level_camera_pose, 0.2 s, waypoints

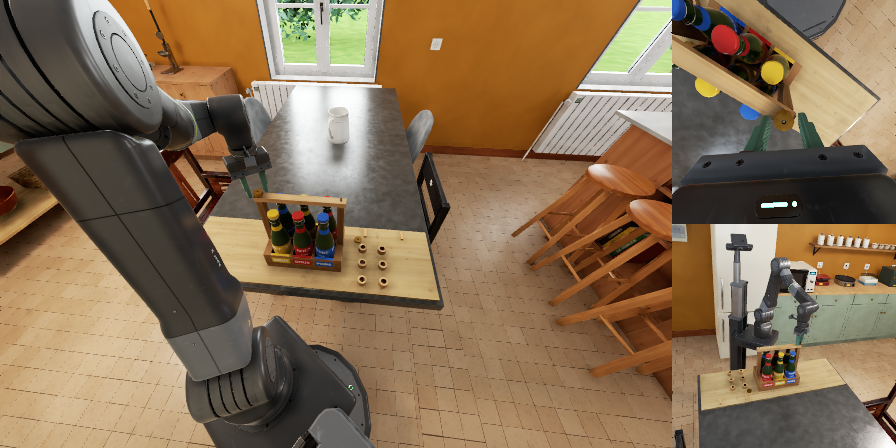R -239 437 528, 0 100 0, -84 0 -54, 40. Base. Head -49 48. Camera 746, 0 74 67, 100 0 0
R440609382500600500416500446040 B500500500 E500500

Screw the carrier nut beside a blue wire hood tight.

R440609382500600500446500416040 E501500
